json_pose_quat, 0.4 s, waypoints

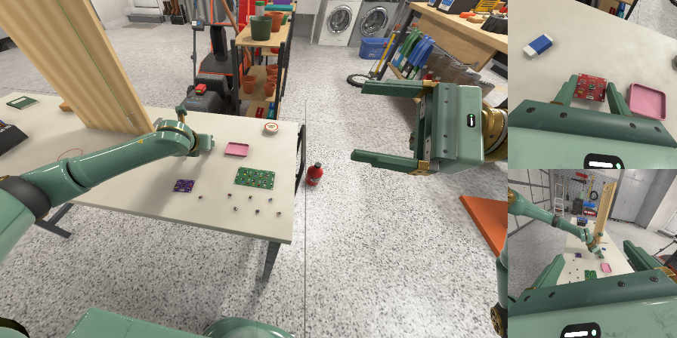R 455 -109 291, 16 98 -7, 90 -11 42, 109. L 635 278 26, 72 7 -69, 10 -99 0, 54. Camera 195 14 450, 64 12 -76, 19 -98 0
{"right": {"position": [0.455, -0.109, 0.291], "rotation": [0.320, -0.443, -0.583, -0.600], "gripper": 0.109}, "left": {"position": [0.635, 0.278, 0.026], "rotation": [0.019, -0.919, -0.047, -0.392], "gripper": 0.054}}

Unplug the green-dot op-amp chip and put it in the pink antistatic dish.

{"right": {"position": [0.485, -0.065, 0.276], "rotation": [0.320, -0.424, -0.651, -0.543], "gripper": 0.084}, "left": {"position": [0.625, 0.263, 0.077], "rotation": [0.008, -0.911, 0.072, -0.405], "gripper": 0.044}}
